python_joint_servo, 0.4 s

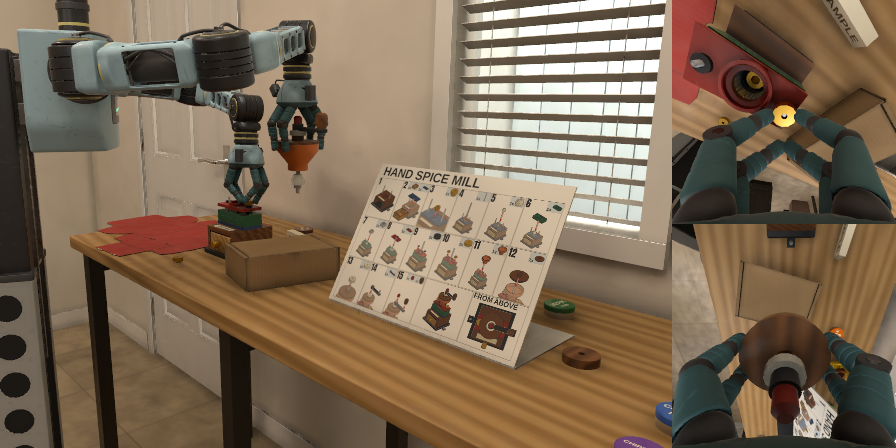R joints 92 40 -79 96 -87 102 -146, 490 -158 301, 0 0 -100, 92 39 0, 76, tips 19 -45 131, 19 47 131, -19 47 131, -19 -45 131. L joints 85 29 -98 105 -93 78 42, 412 41 152, -5 -7 -100, 82 -57 0, 19, tips 19 18 131, 19 -17 131, -19 -5 127, -19 7 127. Torso joints 818. Base. Camera 148 -1403 406, 32 92 -21, 95 -33 1
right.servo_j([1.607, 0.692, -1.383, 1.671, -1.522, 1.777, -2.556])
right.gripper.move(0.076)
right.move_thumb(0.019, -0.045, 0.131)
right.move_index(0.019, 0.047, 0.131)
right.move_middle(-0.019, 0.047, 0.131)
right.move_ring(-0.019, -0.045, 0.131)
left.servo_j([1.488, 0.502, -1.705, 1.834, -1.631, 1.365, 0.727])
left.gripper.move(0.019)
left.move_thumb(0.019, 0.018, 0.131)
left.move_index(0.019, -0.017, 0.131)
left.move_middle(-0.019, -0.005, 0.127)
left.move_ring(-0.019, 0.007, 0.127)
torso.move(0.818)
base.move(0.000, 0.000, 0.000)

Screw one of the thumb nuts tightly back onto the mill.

right.servo_j([1.608, 0.692, -1.381, 1.674, -1.521, 1.778, -2.554])
right.gripper.move(0.061)
right.move_thumb(0.018, -0.017, 0.128)
right.move_index(0.026, 0.004, 0.122)
right.move_middle(-0.012, 0.005, 0.122)
right.move_ring(-0.015, -0.005, 0.122)
left.servo_j([1.506, 0.500, -1.724, 1.836, -1.601, 1.438, -0.415])
left.gripper.move(0.004)
left.move_thumb(0.019, 0.005, 0.126)
left.move_index(0.019, 0.002, 0.123)
left.move_middle(-0.019, 0.002, 0.123)
left.move_ring(-0.019, -0.001, 0.123)
